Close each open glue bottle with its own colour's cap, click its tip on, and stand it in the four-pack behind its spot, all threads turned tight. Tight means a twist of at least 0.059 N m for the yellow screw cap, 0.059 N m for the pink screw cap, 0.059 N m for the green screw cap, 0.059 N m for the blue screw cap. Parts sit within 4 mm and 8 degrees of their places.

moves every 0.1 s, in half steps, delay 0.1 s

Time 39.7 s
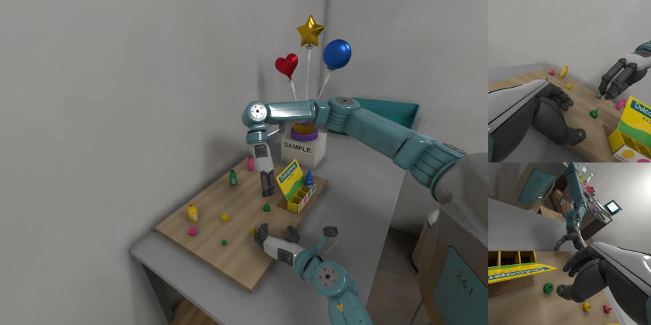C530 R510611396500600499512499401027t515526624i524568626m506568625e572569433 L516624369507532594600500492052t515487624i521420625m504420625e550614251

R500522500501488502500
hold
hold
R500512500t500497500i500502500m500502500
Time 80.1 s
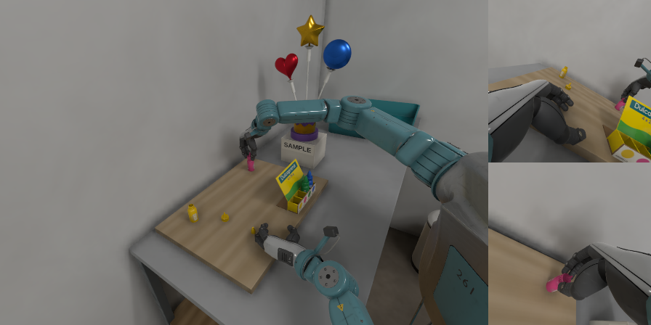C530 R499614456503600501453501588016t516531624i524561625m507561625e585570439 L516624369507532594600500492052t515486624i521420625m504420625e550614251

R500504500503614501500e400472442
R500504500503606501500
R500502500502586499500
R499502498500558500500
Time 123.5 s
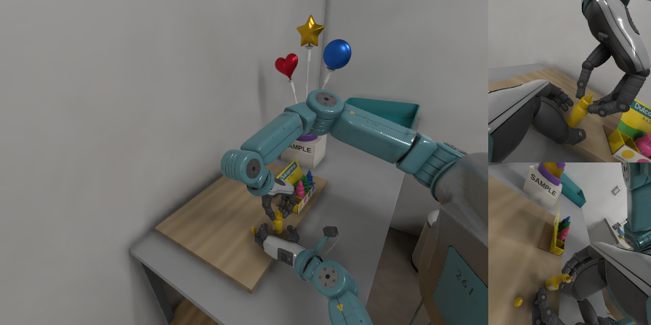C530 R516612371499600500588501548016t514531624i524561625m506562626e547554401 L516624369508532594600500492052t515487624i521420626m504420626e550614251

R498502501493502497500 Lt500494500i500506500m500506500
R497506502487502495500
R499510503489500495500 Lt500499500i500501500m500501500
R500512500496504498500m500493497 Lt500493499i500504499m501503499
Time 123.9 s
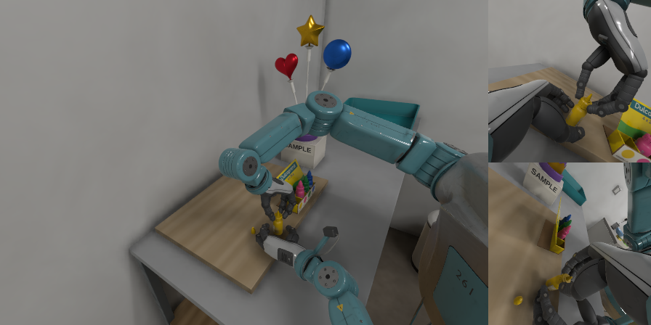C530 R516613371501600494588502547016t514531624i524561625m506562626e548555402 L516624369508532594600500492043t515482624i521425626m504425626e550614251

R500508500500524500500 Lt500499500i500501500m500501500
R500506500500548500500 Lt500497500i500504500m500502500
R501506502498576501500e512504525 Lt500501500i500499500m500499500
R500506500498596501500 Li500499500m500499500
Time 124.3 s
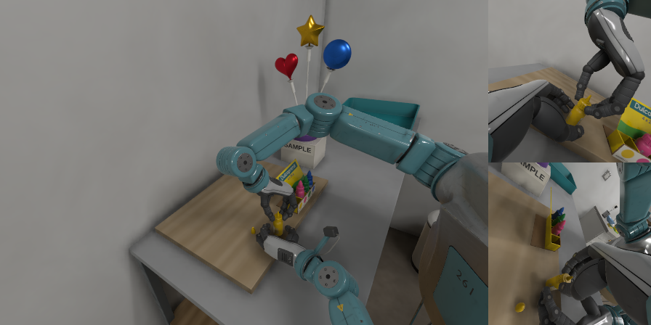C530 R516613371500600493597502525015t514531624i524561625m506562625e548557404 L516624369508532594600500492039t515480624i521427626m504426625e550614251

R500504500500606500500 Lt500501500i500499500
R500506500500608500500e541506557 Le498500501
R500506500500608500500e553514568
R501504502500608500500
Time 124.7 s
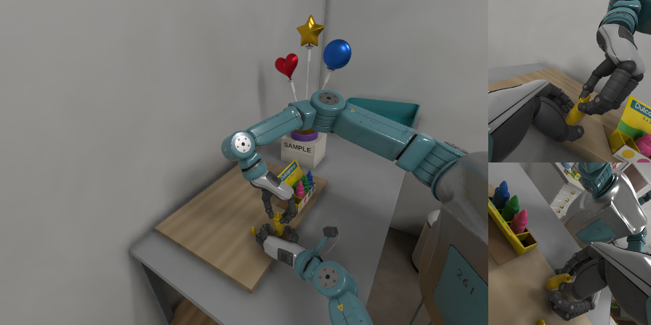C530 R516614371494600496587503451015t514531624i524561625m506562625e554558414 L516624369508532594600500492040t515480624i521426626m504425625e550614251

R501504502499608498500
R500506500498608501500
R500504500498608501500
R500504500498608501500
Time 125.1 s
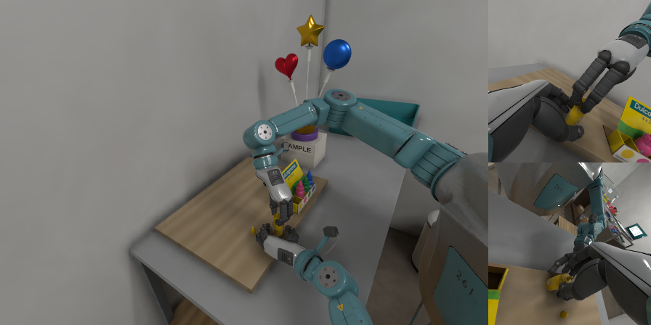C530 R516614371493600501527503404015t514531624i524561625m506562625e567562428 L516624369508532594600500492040t515481624i521426626m504425625e550614251

R500506500499604498500
R502504499497600499500
R500504500498596501500
R499506498498592501500
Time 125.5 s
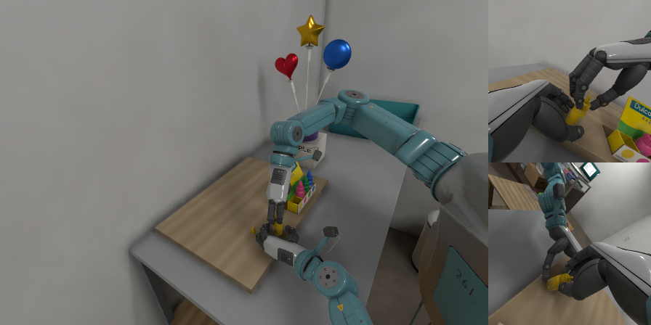C530 R516614371495600505455503411015t514531624i524561625m506562625e581565436 L516624369508532594600500492040t515481624i521426626m504425625e550614251

R499504498500592500500e502510503
R499504498500594500500t502512496i499495499m500494498
R499506498498598501500
R499504498498602501500
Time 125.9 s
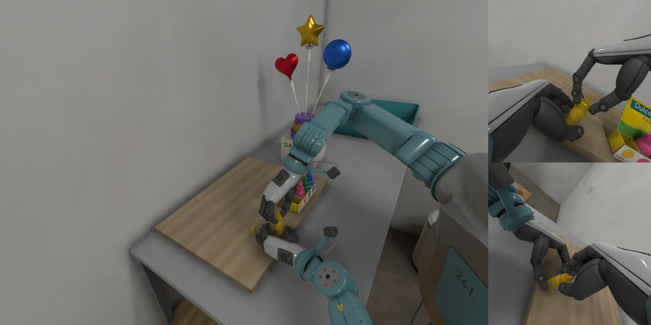C530 R516614371500600507409503459015t514531624i524561625m506562625e582566437 L516624369508532594600500492040t515481624i521426626m504425625e550614251

R499504498500606500500
R497504499500608500500
R498504501500608500500
R498506501500608500500e429452420
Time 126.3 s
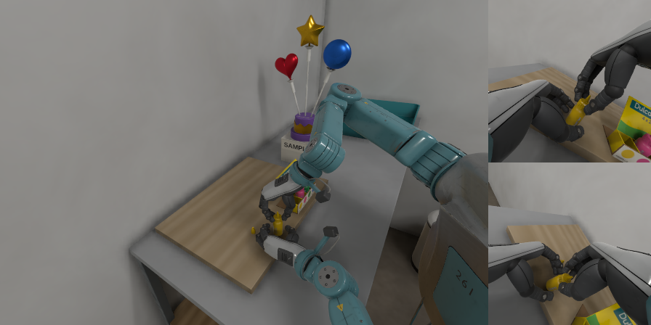C530 R516614371504600505406503534015t515531624i524561625m506562625e570557428 L516624369508532594600500492040t515481624i521426626m504425625e550614251

R500506500501608502500
R500504500503608501500e443472423
R500504500502608499500e453480431
R499504503500608500500e463482435
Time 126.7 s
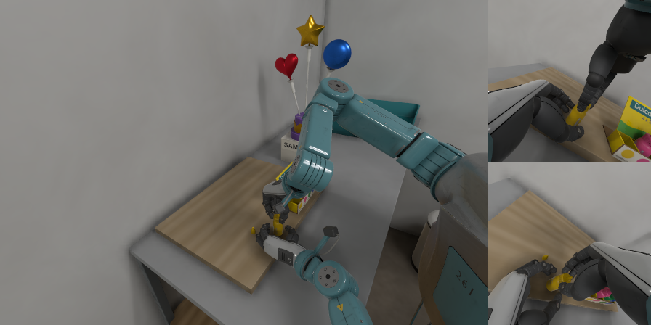C530 R516614371506600501457502590015t515531624i524561625m506562625e557550412 L516624369507532594600500492040t515481624i521426626m504425625e550614251

R501506502500602500500e473486446
R500504500500584500500e483482454
R500502500500560500500
R500496500500532500500
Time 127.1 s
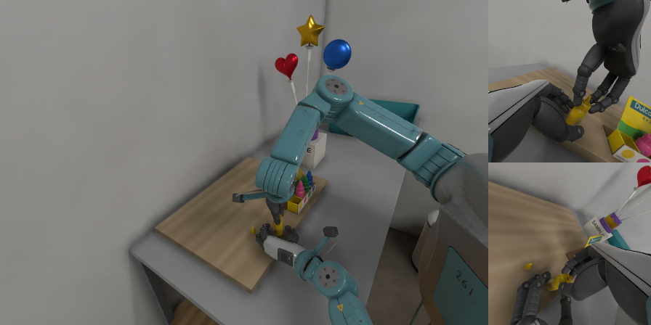C530 R516614371505600497522502598015t515531624i524561625m506562625e551546401 L516624369508532594600500492040t515481624i521426626m504425625e550614251

R500494500500504500500
R500494500500474500500
R500496500500448500500
R499498498500422500500e521488524
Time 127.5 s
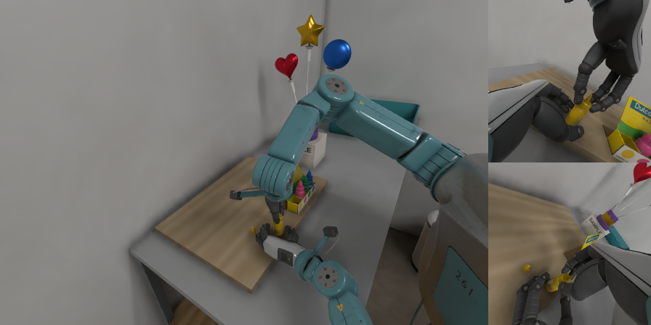C530 R516613371506600497517502599016t515531624i524561625m506562625e551545400 L516624369508532594600500492040t515481624i521426626m504425625e550614251

R499498498500404500500
R502498499500396500500
R502500499500396500500
R502500499500396500500
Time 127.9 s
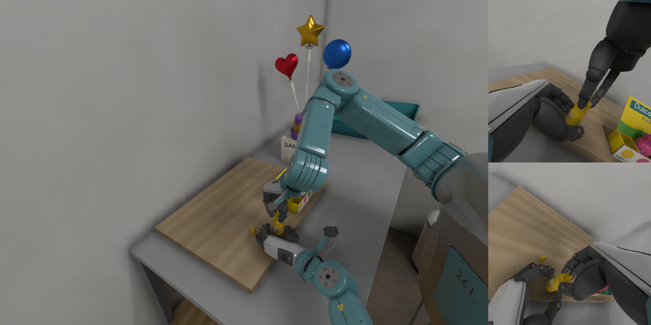C530 R516613371507600501449502586016t515531624i524561625m506562625e557544408 L516624369508532594600500492040t515481624i521426626m504425625e550614251

R502500499500396500500
R503500501500396500500e562562584
R503500501500396500500
R501500502500396500500
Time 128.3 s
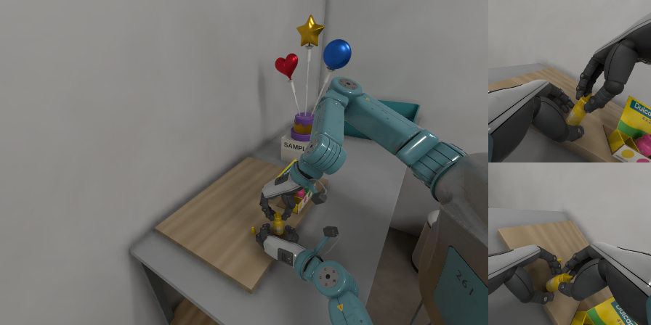C530 R516613371504600505404502526016t515531624i524561625m506562625e569552425 L516624369508532594600500492040t515481624i521426626m504425625e550614251

R501500502500402500500t501511497i499494498
R501504502500420500500
R498506501501442502500e525522515
R498508501501470502500
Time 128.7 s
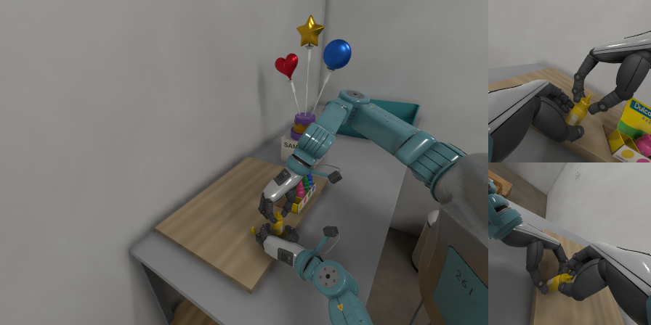C530 R516613371499600506407502463015t515531624i524561625m506562625e581565436 L516624369508532594600500492040t515481624i521426626m504425625e550614251

R500508500500496500500
R501506502499520498500
R500504500501542497500
R500504500502562499500
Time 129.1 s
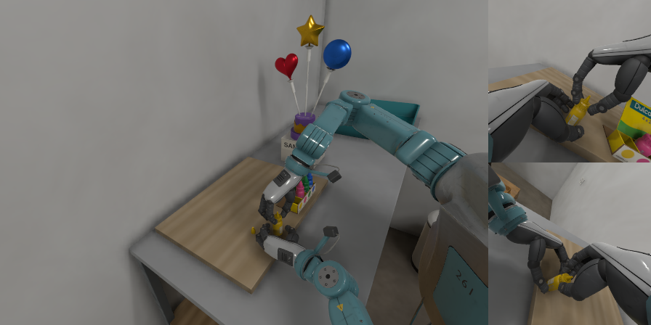C530 R516614371499600506407501464015t515531624i524561625m506562625e582565437 L516624369508532594600500492040t515481624i521426626m504425625e550614251

R500504500500576500500e455460465
R500504500500582500500
R500504500500578500500
R499504498500566500500
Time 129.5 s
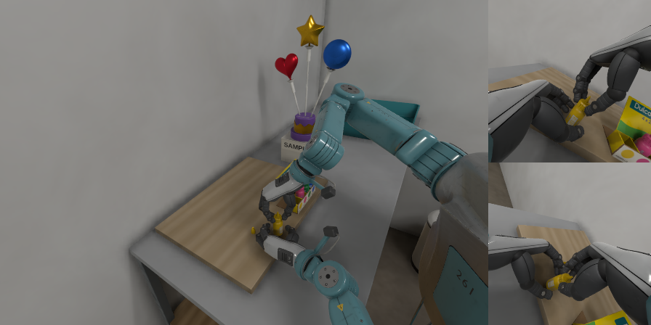C530 R516614371503600506401502517015t515531624i524561625m506562625e574558431 L516624369508532594600500492040t515481624i521426626m504425625e550614251

R500504500502548499500e463472460
R500504500502526499500
hold
hold
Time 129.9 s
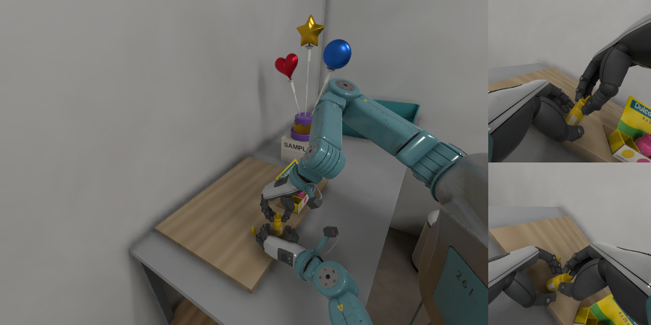C530 R516614371504600505410502544015t515531624i524561625m506562625e566553424 L516624369508532594600500492040t515481624i521426626m504425625e550614251

hold
Lt500495500i500506500m500505500
hold
Li500506500m500505500
Lt500496500i500506500m500505500
